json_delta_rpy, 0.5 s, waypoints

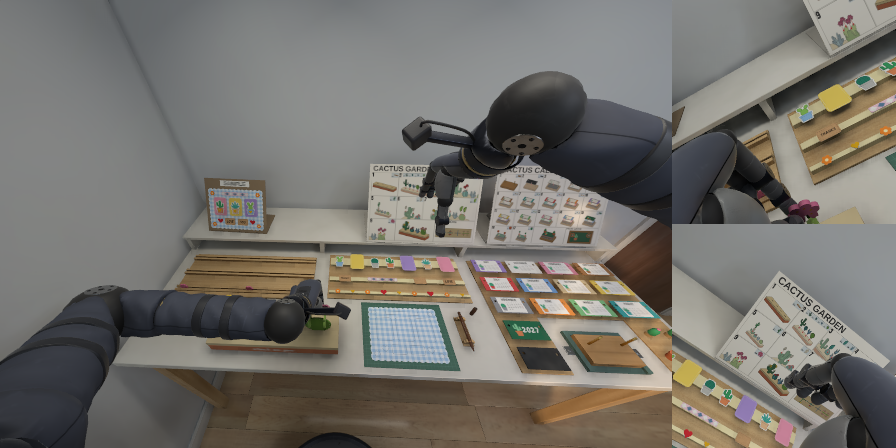R 487 -149 467, 0 0 -100, 100 0 0, 96, tips 15 -12 123, 21 106 124, 4 106 125, -13 107 122, -28 104 102. L 441 73 156, 12 -18 -98, -99 -9 -10, 0, tips 16 -39 124, 16 -55 126, 6 -43 68, -10 -42 60, -21 -40 54. Base. Head 5 41. Camera 134 7 727, 75 6 -66, 8 -100 0

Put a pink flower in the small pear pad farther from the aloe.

{"right": {"position": {"x": 0.0, "y": 0.2, "z": 0.1}}, "left": {"position": {"x": -0.1, "y": 0.3, "z": -2.3}, "thumb": {"thumb_x": 0.8, "thumb_y": -3.9, "thumb_z": -1.1}, "index": {"index_x": 0.6, "index_y": 3.9, "index_z": -1.1}, "middle": {"middle_x": 0.0, "middle_y": 0.0, "middle_z": 0.1}, "ring": {"ring_x": -0.1, "ring_y": 0.0, "ring_z": -0.1}, "little": {"little_x": 0.4, "little_y": 0.0, "little_z": 0.2}}, "base": {"forward": 0.2, "left": 0.0, "turn_left": 0.0}, "head": {"pan": 0.1, "tilt": 0.1}}
